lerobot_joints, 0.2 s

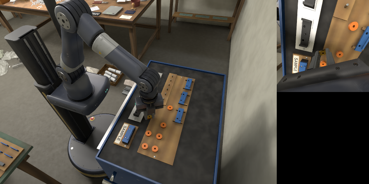R joints 9 35 83 0 62 49, 524 -75 41, 0 -1 -100, 85 53 0, 21. Torso joints 541. Base. Camera 679 -470 678, -30 60 -74, 92 38 -7
{"j1.pos": 9.1, "j2.pos": 35.0, "j3.pos": 82.7, "j4.pos": -0.3, "j5.pos": 62.1, "j6.pos": 49.1, "grip.pos": 19, "t1.pos": 541.0, "forward.pos": 0.0, "left.pos": 0.0, "turn_left.pos": 0.0}

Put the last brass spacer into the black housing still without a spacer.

{"j1.pos": 6.9, "j2.pos": 28.9, "j3.pos": 92.4, "j4.pos": 0.2, "j5.pos": 58.5, "j6.pos": 71.2, "grip.pos": 9, "t1.pos": 541.0, "forward.pos": 0.0, "left.pos": 0.0, "turn_left.pos": 0.0}
